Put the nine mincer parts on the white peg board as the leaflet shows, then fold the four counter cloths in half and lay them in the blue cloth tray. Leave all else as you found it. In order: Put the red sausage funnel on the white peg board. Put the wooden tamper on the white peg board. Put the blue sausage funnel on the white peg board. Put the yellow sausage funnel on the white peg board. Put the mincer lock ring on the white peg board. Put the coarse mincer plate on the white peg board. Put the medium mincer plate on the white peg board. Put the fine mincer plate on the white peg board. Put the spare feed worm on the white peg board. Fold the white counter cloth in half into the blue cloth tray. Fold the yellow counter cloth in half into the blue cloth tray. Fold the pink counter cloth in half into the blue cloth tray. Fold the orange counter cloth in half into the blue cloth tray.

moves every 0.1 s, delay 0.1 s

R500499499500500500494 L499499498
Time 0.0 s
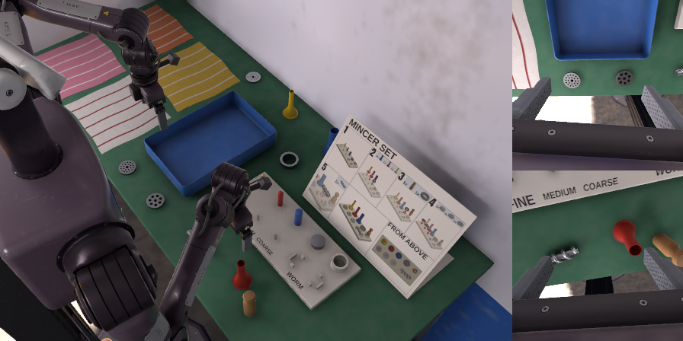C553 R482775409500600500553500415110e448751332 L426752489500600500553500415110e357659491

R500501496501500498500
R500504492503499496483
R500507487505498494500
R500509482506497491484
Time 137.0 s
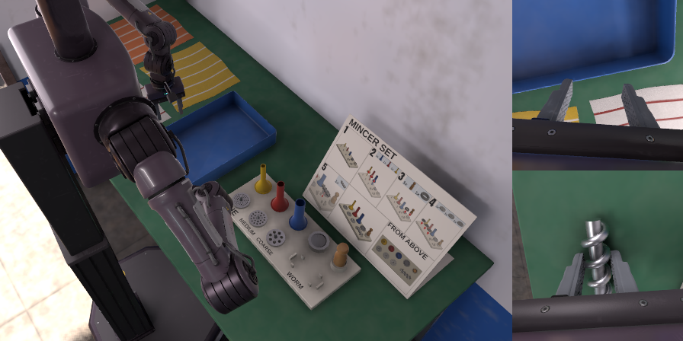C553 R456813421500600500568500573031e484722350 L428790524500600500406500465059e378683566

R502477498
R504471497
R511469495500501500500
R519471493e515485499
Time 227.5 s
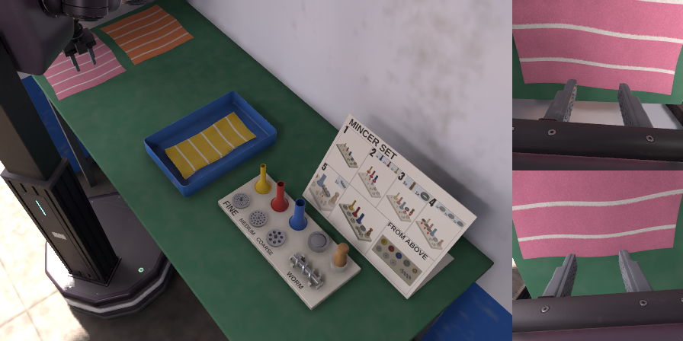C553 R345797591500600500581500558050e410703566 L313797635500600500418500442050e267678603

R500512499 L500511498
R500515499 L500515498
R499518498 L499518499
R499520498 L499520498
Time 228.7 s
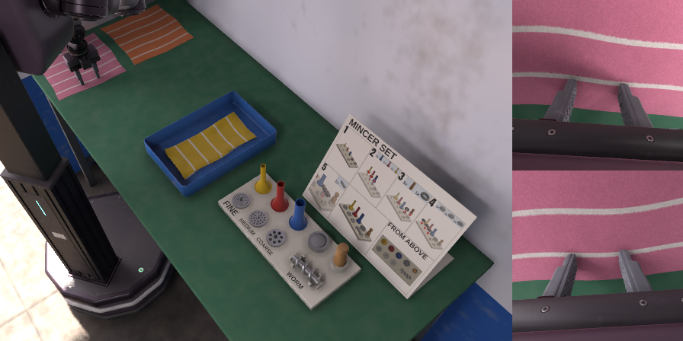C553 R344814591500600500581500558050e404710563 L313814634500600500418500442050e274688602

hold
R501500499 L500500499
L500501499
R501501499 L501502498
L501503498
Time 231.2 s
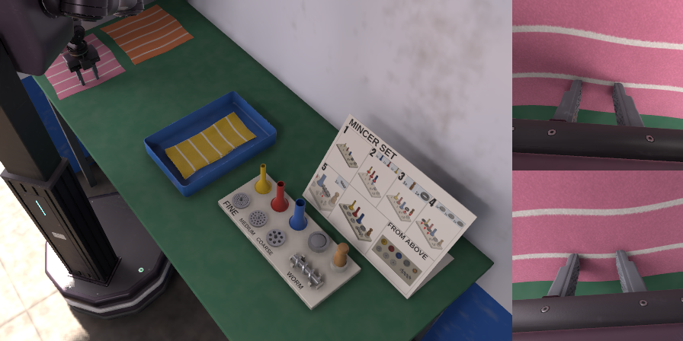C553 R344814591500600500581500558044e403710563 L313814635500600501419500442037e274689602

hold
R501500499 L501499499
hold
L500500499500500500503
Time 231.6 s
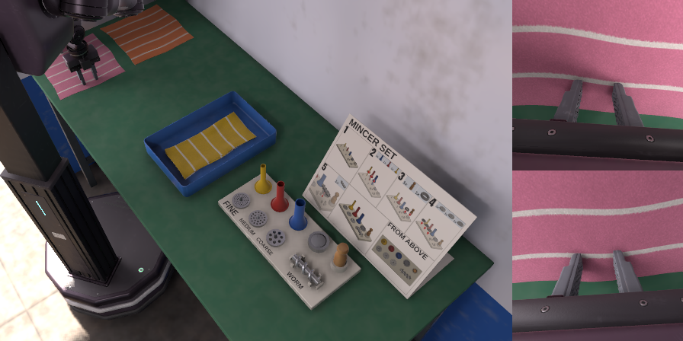C553 R344814591500600500581500558037e403710563 L313814635500600500418500442036e274689602

hold
hold
hold
L500501499500500500496
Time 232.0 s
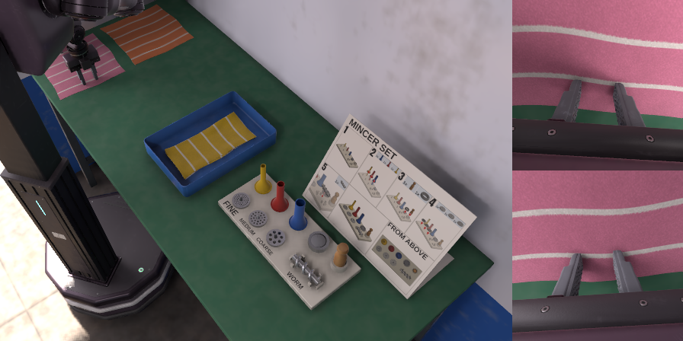C553 R344814591500600500582500558037e404710563 L313814635500600500418500442038e274689602

R501501499
R500502499 L500502499
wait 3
L500503499
hold
L500502499
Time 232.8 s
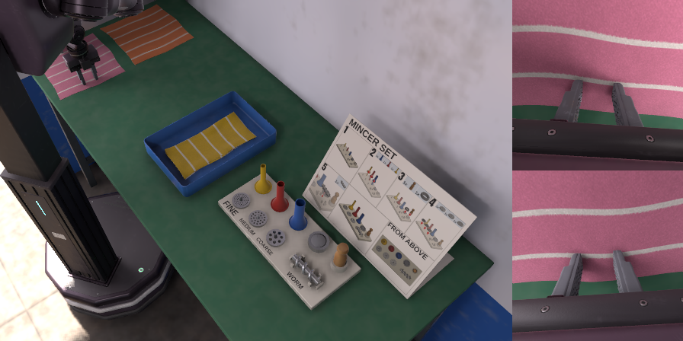C553 R344814591500600500582500558037e403710563 L313814635500600500419500442035e274689602

hold
hold
R501502499500500500490 L500502499500500500492
R501502499500500500490
R501502499500500500490
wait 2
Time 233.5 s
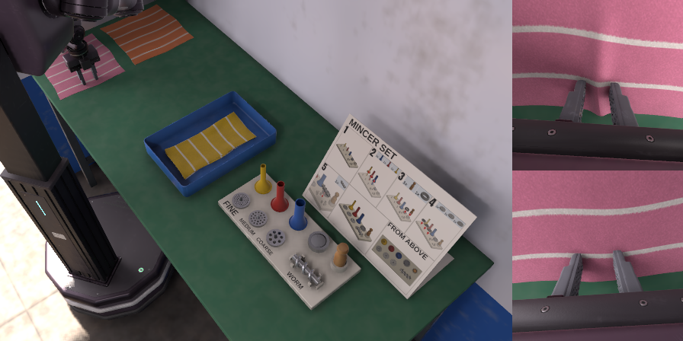C553 R344814591500600499581500558037e403710563 L313814635500600500418500442028e274689602

R501502499500500500503
R501499499 L500499499
hold
L501500499500500500503
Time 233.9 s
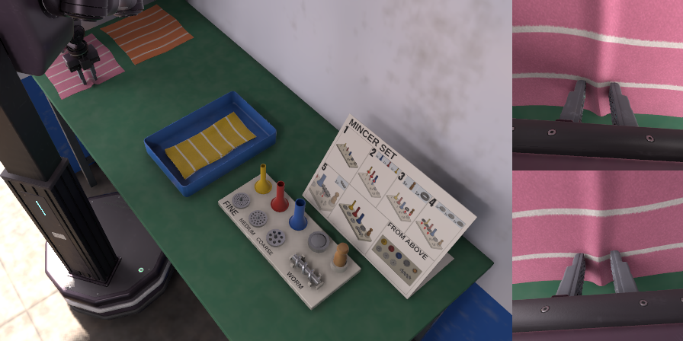C553 R344814590500600499581500558030e403710563 L313814635500600500418500442028e274689602

R500500499
hold
L501500499500500500497
hold
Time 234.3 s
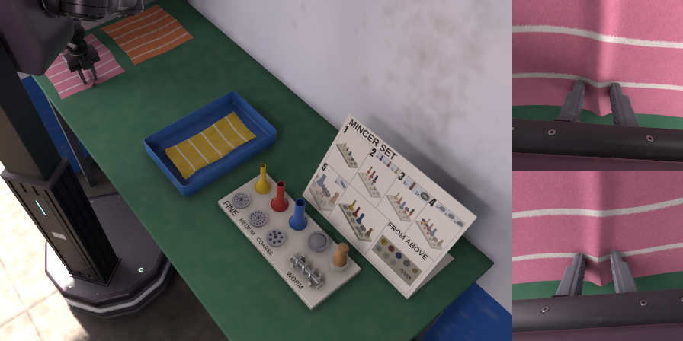C553 R344814591500600499582500558031e403710563 L313814635500600500418500442030e274689602

R500501499 L501501499
hold
L500501499
hold
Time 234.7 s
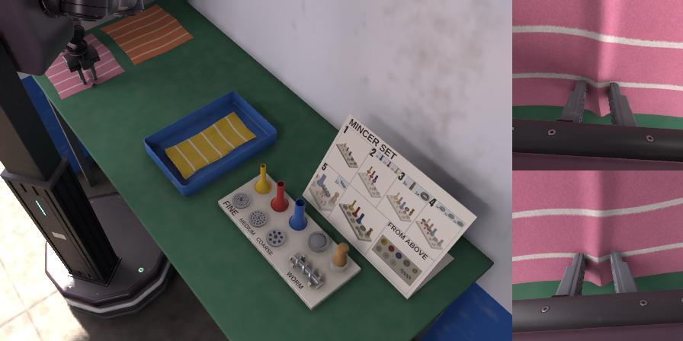C553 R344814591500600499581500558031e403710563 L313814635500600500419500442027e274689602

R500501499500500500490 L500501499500500500493
R500502499500500500490
R500501499500500500490 L500502499
hold
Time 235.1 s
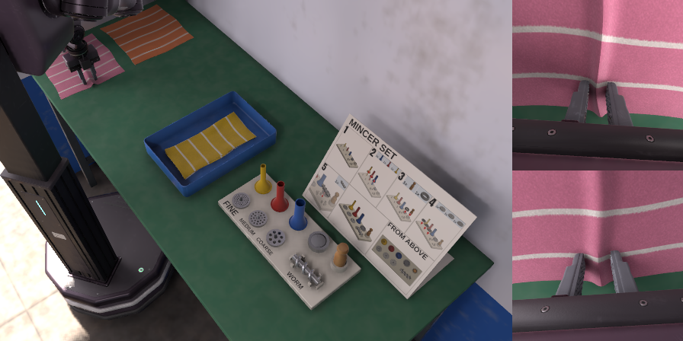C553 R344814591501600499582500558025e403710563 L313814635500600500419500442021e274689602

R501501499500500500504
L500501499
R501502499500500501490 L500501499500500500494
R501502499501500500490
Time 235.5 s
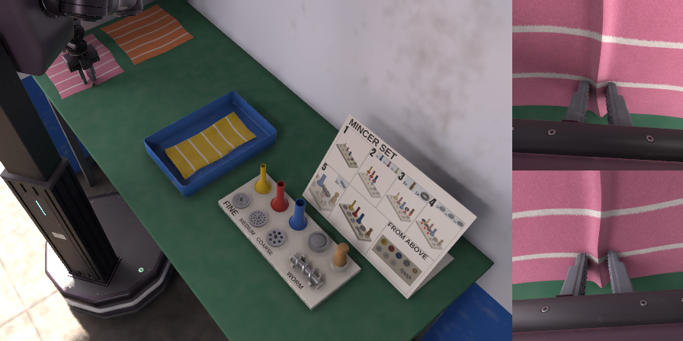C553 R344814591500600499581500558024e403710563 L313814635500600500418500442020e274689602

R501501499501500500490
hold
R502501499500500500503
hold
R501501499500500500496 L500501498500500500495
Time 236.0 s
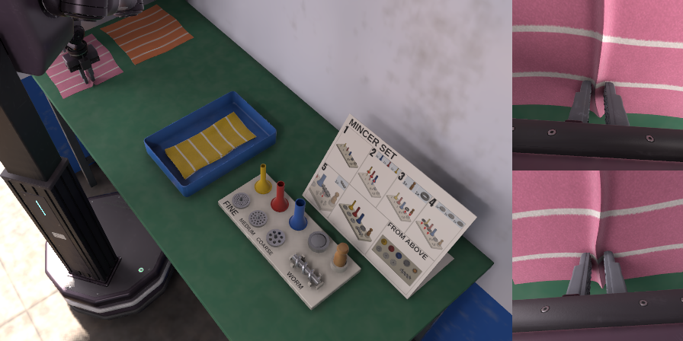C553 R344814591500600500581500558015e403710563 L313814635500600500419500442015e274689602

hold
hold
hold
L500502499
hold
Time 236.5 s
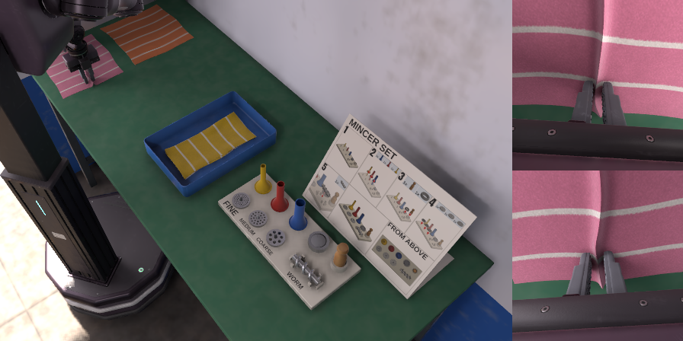C553 R344814591500600499581500558015e403710563 L313814635500600500419500442011e274689602

R502502499 L500501498
hold
R502501499500500500495 L500501499500500500496
hold
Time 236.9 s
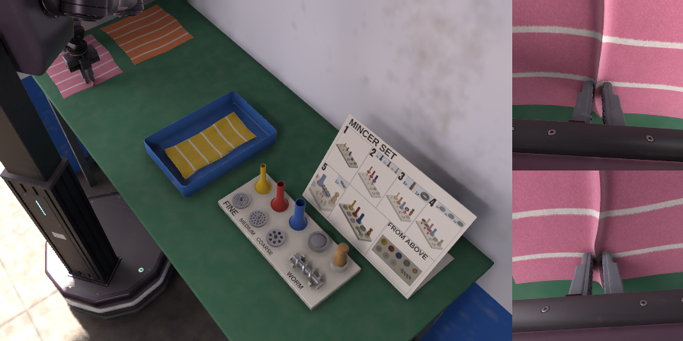C553 R344814591500600500581500558005e403710563 L313814635500600500419500442011e274689602

R501501498500500500504 L500502499
hold
L500501499
L500501498500500500504
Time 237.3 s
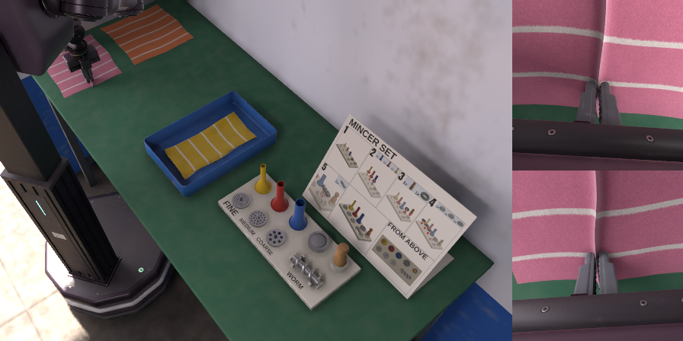C553 R344814591500600500581500558005e403710563 L313814635500600500419500442004e274689602

R501502499500500500495 L500501498500500500495
hold
hold
R501501498
L500502499
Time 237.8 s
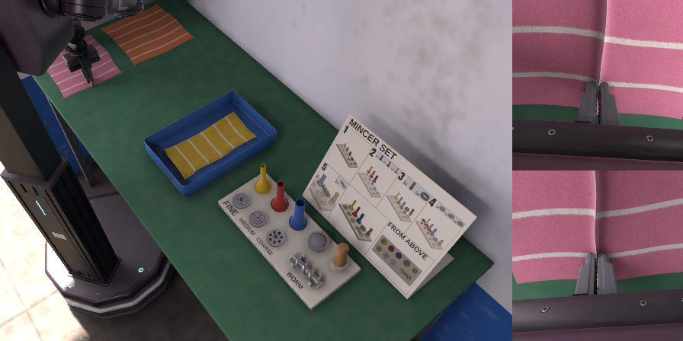C553 R344814591500600500581500558002e403710563 L313814635500600500419500442003e274689602

hold
L500501498
R501502498
hold
hold
R501501498
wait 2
R501496498 L500496498
R502490498499500501500 L500490498499500501500
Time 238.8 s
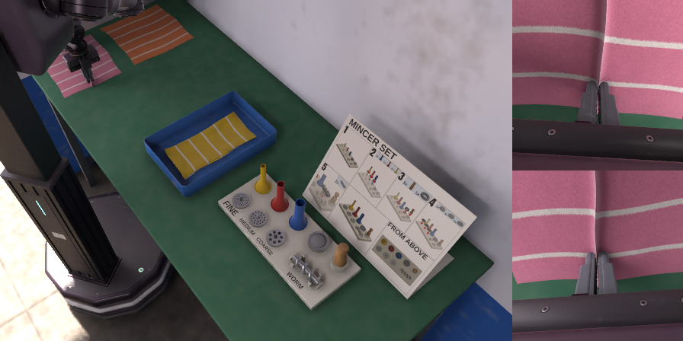C553 R344814591500600500581500558002e403710563 L313814635500600500419500442003e274689602

R502483499 L501482499
R502478498499500501500 L502477499499500502500
R502473497499500502500 L502473498499500502500
R504470498499500502500 L502470497499500502500
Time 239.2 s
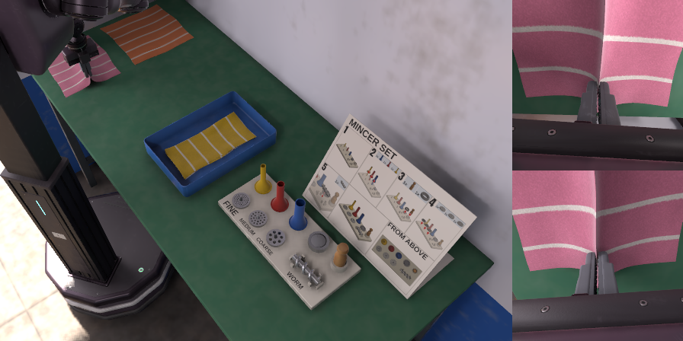C553 R344806591498600498582502558002e407708564 L313806635498600499419498442003e272685603

R506470499498499502500 L502469497498499503500
R507471499498498502500e513485506 L503470497498498503500
R510471500498497502500e514478509 L506471497498497502500
R513472500498496502500e515472510 L507472496498497502500
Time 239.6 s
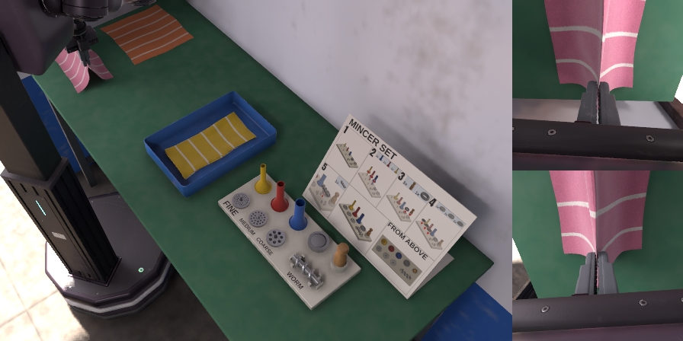C553 R347793591495600496580506559002e414703566 L315793634495600496420494440003e269678604

R515473500498496502500e516468510 L508473496498496503500
R516474500498496502500e516467508 L509473495499495503500
R517475500498495502500e517474503 L510474494498495503500
R518476500498494502500e517479500 L510476493498494502500
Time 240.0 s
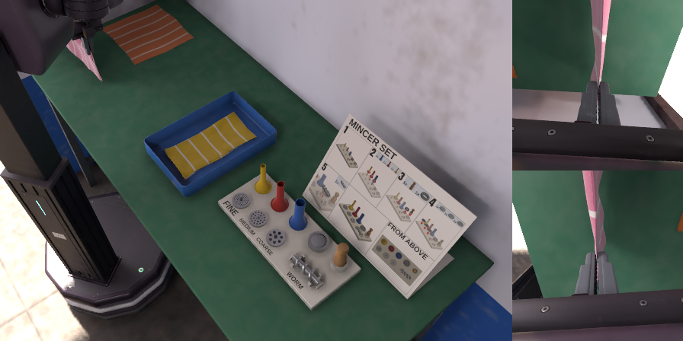C553 R353781592492599493576510564002e422690570 L318781633492599494424490435003e270673605

R522479500498492502500e518477499 L511480490498492502500
R526483500498490502500e519477497 L512483487499491502500
R528488500498489501500e518483495 L514487485499489501500e509496502
R530492500499488501500e515482495 L515491483499488501500e509494503
